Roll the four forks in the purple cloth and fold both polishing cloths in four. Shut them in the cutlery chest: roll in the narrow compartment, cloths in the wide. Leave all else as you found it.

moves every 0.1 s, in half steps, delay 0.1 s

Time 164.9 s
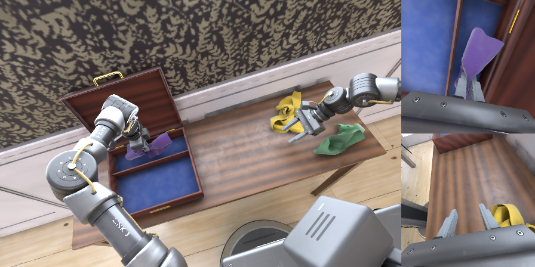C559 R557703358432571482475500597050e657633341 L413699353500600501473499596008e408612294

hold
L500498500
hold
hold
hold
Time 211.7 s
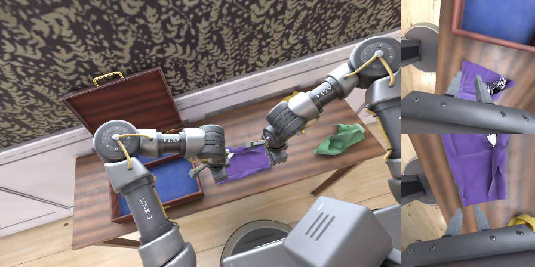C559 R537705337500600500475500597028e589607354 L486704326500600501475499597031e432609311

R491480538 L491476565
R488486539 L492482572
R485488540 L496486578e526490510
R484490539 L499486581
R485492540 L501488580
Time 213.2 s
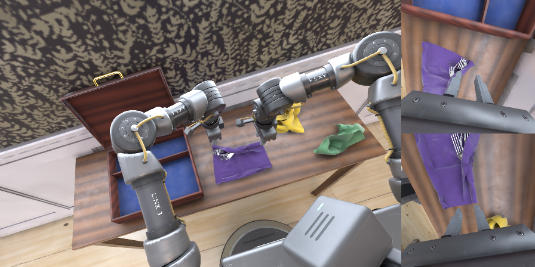C559 R531700354500600500475500597028e587605353 L484697358500600501478499598031e444608316

R500516491 L499522506500532500500
R501520489 L499524506500534500500
R503520490 L499526506500534500500
R502522492 L500528504500534500500e511504505
R501522494 L500528504500534500500e509504504
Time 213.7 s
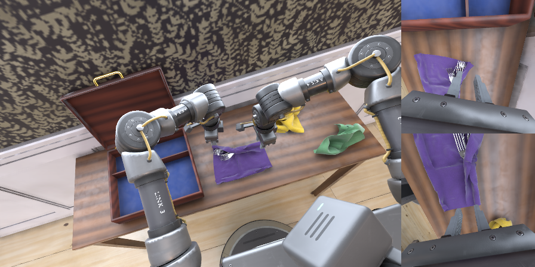C559 R531704352500600500475500597028e586609354 L484704359500600500506500600028e445610317

R498522495 L500526504500530500500
R500524496 L501526503500526500500
R499528497 L499526502500522500500
R500532500 L500528500500520500500
R500532500 L500526500500516500500
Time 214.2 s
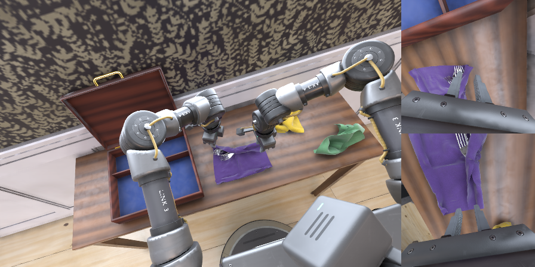C559 R531711351500600500475500597028e585614355 L484710360500600500529500596028e447613319

R500526500 L500522500502512501500
R501516498
hold
hold
L500500500
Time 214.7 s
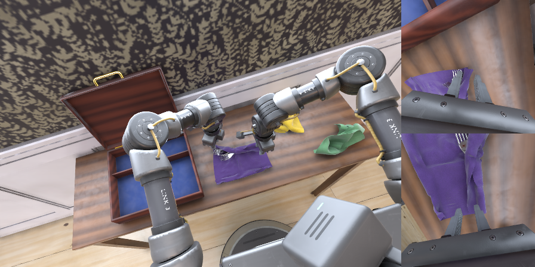C559 R531715351500600500475500597028e585616356 L484714360500600501536499593028e447615319

R500500500
R498508499 L500508500
R495522497 L500522500
R493528497 L500530500
R496524500 L500524500
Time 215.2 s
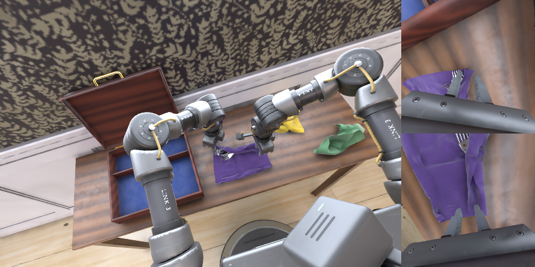C559 R530719350500600500475500597028e583619356 L484718360500600501536499593028e447617320

R497514501 L500512500
R500510500 L501508498
R501506498
hold
hold
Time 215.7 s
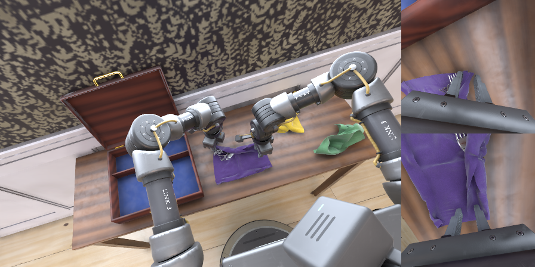C559 R530721350500600500475500597028e583621357 L484719360500600501536499593028e447619320

hold
R499500502500500500495 L500504500500500500495
R498500504500500500490 L500504500500500500491
R498500504
R500500504500500500489 L500504500500500500495
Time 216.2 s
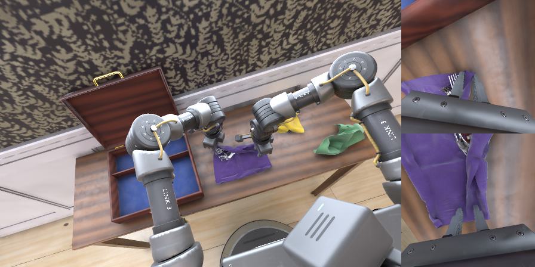C559 R530721351500600500475500597018e583621357 L484719360500600501536499593019e447619320

R500500504
R500500504500500500496 L502504501500500500496
R498500504
R498500504500500500497 L501504503500500500497
R497500505
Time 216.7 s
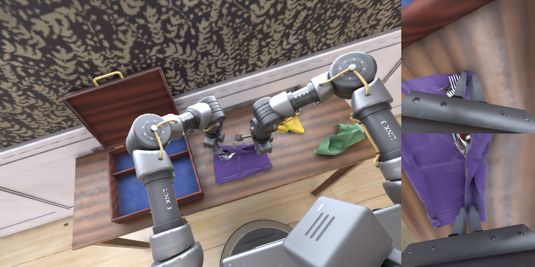C559 R529721352500600500474500597004e583621357 L484719360500600500536500593007e448619320

R500502504500500500495
R500502504
R500500504 L502504501
hold
hold
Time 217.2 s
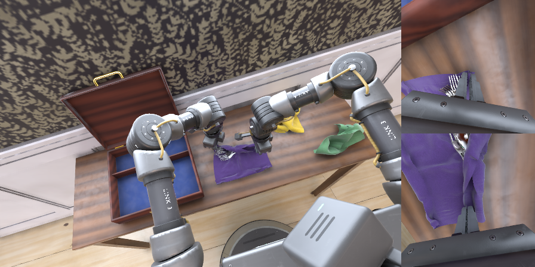C559 R529721353500600500475500597002e583621357 L484720361500600500536500593007e448619320

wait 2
R498492504 L499500502501498498500
R497482507e495482496 L498496504501494498500
R497474510 L497490505500490500500
R497472510 L497484505500488500500
R497474510 L500486504500488500500
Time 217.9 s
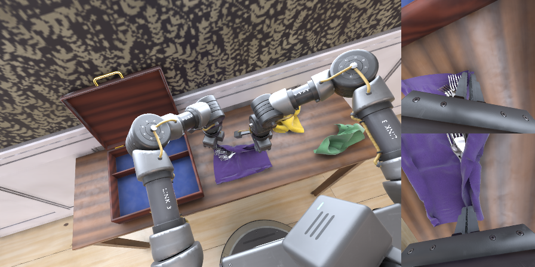C559 R529717354500600500474500597002e583617356 L483718361500600500532500595007e447618320

R496480509 L498490504500490500500
R497488505 L497494501
hold
hold
L500500500
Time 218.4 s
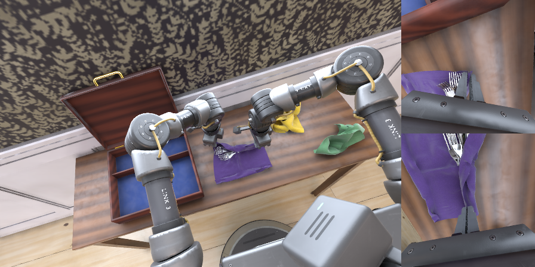C559 R528714355500600500475500597002e583616355 L483716362501600500526499596007e447618320

hold
hold
hold
L502500501
hold
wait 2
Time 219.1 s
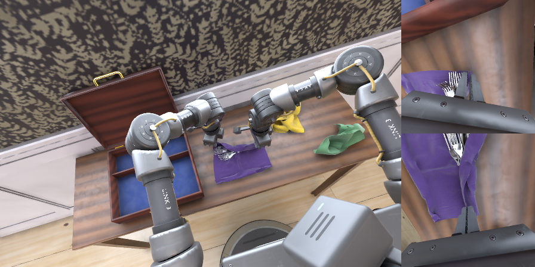C559 R528714355500600500475500597002e583616355 L483717362501600500526499596007e447618320

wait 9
R498488508 L500498500500494500500
R496476518 L499498502500488500500
R494470526 L498498504500484500500
R493476528 L498500504500482500500
R493488532 L498500504500480500500
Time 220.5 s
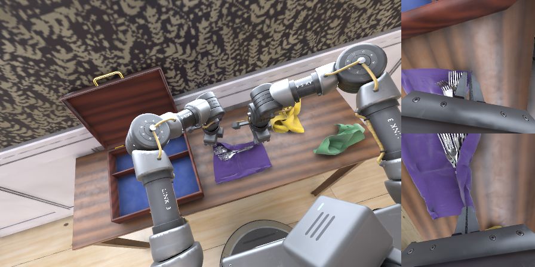C559 R527709360500600500474500597002e583613355 L483716363500600500517500599007e447619320

R493496537 L497500505500480500500
R494504539 L495502506500480500500
R494506539 L492504507500480500500
R493514539 L492504507500480500500
R493520539 L493506510500480500500
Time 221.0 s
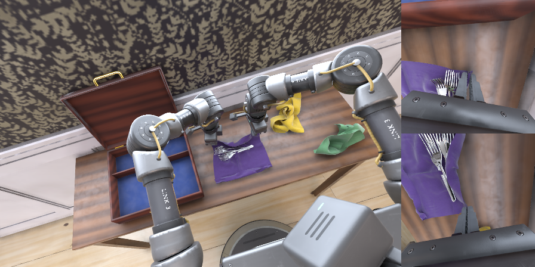C559 R526710369500600500474500597002e580615355 L482717364500600500499500600007e447621320

R494526535 L496508509500480500500
R495530533e480518499 L495510511500480500500
R495530529 L493508510502482501500
R495530524 L494508508502484501500
R496526518 L495508506500488500500
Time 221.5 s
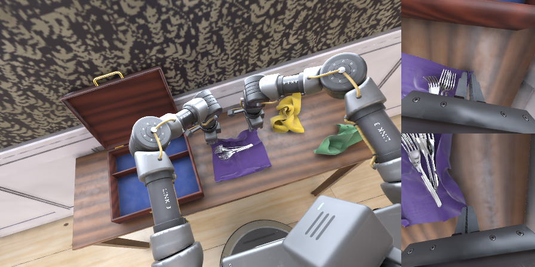C559 R524717377500600500475500597002e575620355 L480719367500600501483499598007e447624321

R497522516 L497508507500490500500
R499514511
hold
L500500500500500500500
hold
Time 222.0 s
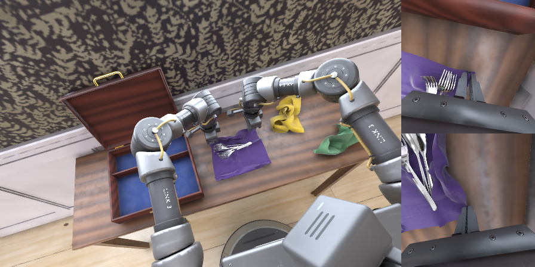C559 R524720379500600500475500597002e574623355 L480720368500600501478499598007e447625321

hold
hold
hold
hold
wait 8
R500498509
